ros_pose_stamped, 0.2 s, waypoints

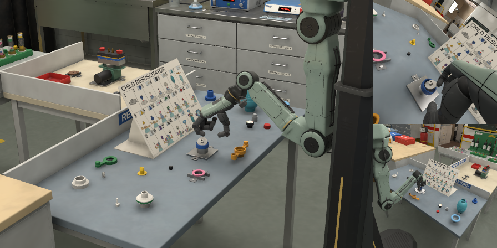R 447 109 64, 4 2 -100, 79 61 4, 28, tips 22 23 129, 22 89 130, 8 53 89, -14 49 80. Base. Camera -915 1670 994, 64 -67 -39, -73 -68 -2
pose: {position: {x: 0.4472, y: 0.1086, z: 0.0639}, orientation: {x: 0.443, y: 0.896, z: 0.019, w: 0.011}}
gripper: {position: 0.0280}
thumb: {thumb_x: 0.0218, thumb_y: 0.0235, thumb_z: 0.1288}
index: {index_x: 0.0221, index_y: 0.0886, index_z: 0.1298}
middle: {middle_x: 0.0077, middle_y: 0.0526, middle_z: 0.0892}
ring: {ring_x: -0.0137, ring_y: 0.0486, ring_z: 0.0796}
base: {forward: 0.0000, left: 0.0000, turn_left: 0.000}

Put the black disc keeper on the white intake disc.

pose: {position: {x: 0.4485, y: 0.1061, z: 0.0575}, orientation: {x: 0.443, y: 0.896, z: 0.014, w: 0.010}}
gripper: {position: 0.0287}
thumb: {thumb_x: 0.0219, thumb_y: 0.0236, thumb_z: 0.1288}
index: {index_x: 0.0222, index_y: 0.0886, index_z: 0.1298}
middle: {middle_x: 0.0078, middle_y: 0.0523, middle_z: 0.0888}
ring: {ring_x: -0.0137, ring_y: 0.0486, ring_z: 0.0797}
base: {forward: 0.0004, left: 0.0000, turn_left: 0.000}
